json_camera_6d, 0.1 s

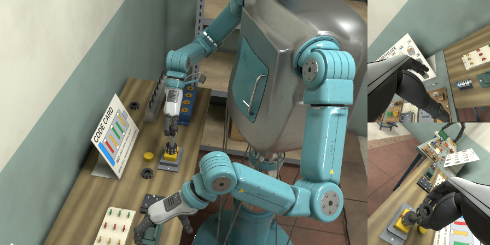R -35 20 1388, -5 78 63, -22 61 -76, 33, tips 15 22 124, 22 69 125, 4 71 125. L -44 257 958, -5 78 63, 97 -11 21, 96, tips 15 12 123, 21 -106 124, 4 -106 125. Base. Camera 1833, 5 -78 -63
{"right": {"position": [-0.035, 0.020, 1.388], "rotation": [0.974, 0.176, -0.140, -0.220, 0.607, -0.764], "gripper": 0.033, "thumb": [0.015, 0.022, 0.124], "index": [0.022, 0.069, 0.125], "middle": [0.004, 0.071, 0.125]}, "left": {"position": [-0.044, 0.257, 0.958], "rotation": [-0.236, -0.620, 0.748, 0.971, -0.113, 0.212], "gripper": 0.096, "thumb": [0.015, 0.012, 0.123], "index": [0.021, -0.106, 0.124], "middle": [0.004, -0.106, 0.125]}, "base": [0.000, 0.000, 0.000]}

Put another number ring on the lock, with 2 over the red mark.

{"right": {"position": [-0.035, 0.022, 1.390], "rotation": [0.974, 0.177, -0.143, -0.223, 0.606, -0.764], "gripper": 0.018, "thumb": [0.016, 0.037, 0.121], "index": [0.021, 0.058, 0.123], "middle": [0.004, 0.065, 0.123]}, "left": {"position": [-0.044, 0.257, 0.958], "rotation": [-0.236, -0.620, 0.748, 0.971, -0.113, 0.212], "gripper": 0.096, "thumb": [0.015, 0.012, 0.123], "index": [0.021, -0.106, 0.124], "middle": [0.004, -0.106, 0.125]}, "base": [0.000, 0.000, 0.000]}
